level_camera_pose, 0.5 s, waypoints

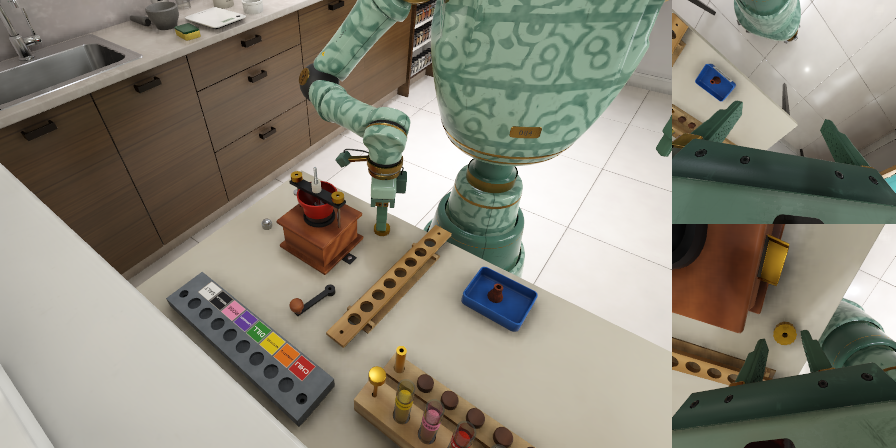R 75 610 650, -1 100 -1, 11 1 99, 47. L 519 347 492, 1 100 0, 99 -1 -13, 110. Base. Camera 654, -3 70 72, 100 4 0
R519652413499600499511501599047 L630587373501600500599499487110 B500500500

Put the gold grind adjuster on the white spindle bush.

R519660413499600499511501599047
